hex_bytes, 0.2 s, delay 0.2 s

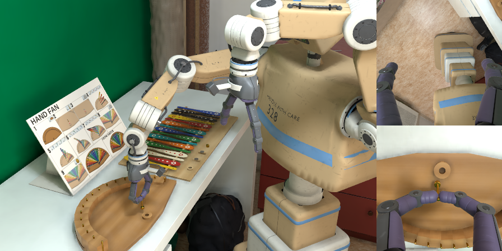R -150 884 1202, 1 100 0, -43 1 -90, 0, tips 0 -10 129, 0 6 130. L 118 510 952, 0 100 0, -44 0 90, 126, tips 0 75 146, 0 -74 147. Base. Camera 1678, 0 46 89, 100 0 0

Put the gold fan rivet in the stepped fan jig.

800800800800800800FEF800800800800800800800800800800800800000800800800800800800800800800
